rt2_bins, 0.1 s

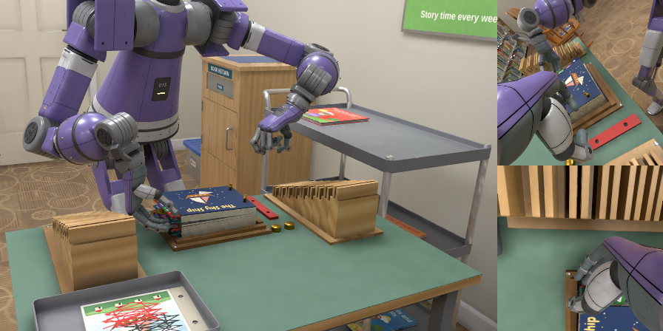R 418 -221 69, 65 57 -50, -37 -33 -87, 28, tips 15 26 125, 21 68 126, 4 69 125, -12 68 121. L 392 112 153, 0 1 -100, 25 97 1, 20, tips 16 -22 106, 17 -71 108, 6 -44 75, -10 -40 66. Base. Camera 1293 -787 538, -70 64 -31, 66 75 4

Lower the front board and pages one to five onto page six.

0 128 127 127 128 128 128 180 128 128 128 128 128 128 128 128 128 128 128 128 128 128 128 128 128 128 202 128 128 128 128 128 128 128 128 128 128 128 128 128 128 128
